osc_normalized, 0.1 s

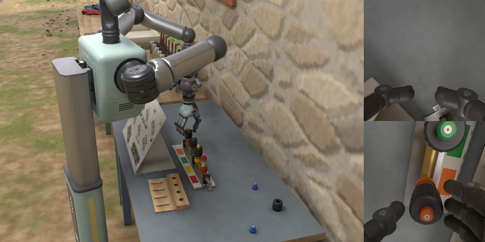R 424 91 115, 0 -2 -100, -100 -8 1, 44, tips 0 -32 145, 23 30 146, 0 30 147, -23 30 146. L 560 345 198, 1 0 -100, 63 -77 1, 20, tips 0 20 129, 23 -102 129, 0 -18 130, -23 -102 129. Base. Camera -346 -1374 1006, 40 80 -45, 89 -45 0

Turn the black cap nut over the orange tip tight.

[-0.003, 0.002, 0.000, 0.001, 0.009, 0.316, 0.30, 0.000, 0.000, 0.000, 0.000, 0.000, 0.000, 0.000, 0.000, 0.000, 0.000, 0.000, 0.000, 0.000, 0.000, 0.000, 0.000, 0.000, 0.000, 0.68, 0.000, 0.000, 0.000, 0.000, 0.000, 0.000, 0.000, 0.000, 0.000, 0.000, 0.000, 0.000, 0.000, 0.000, 0.000]
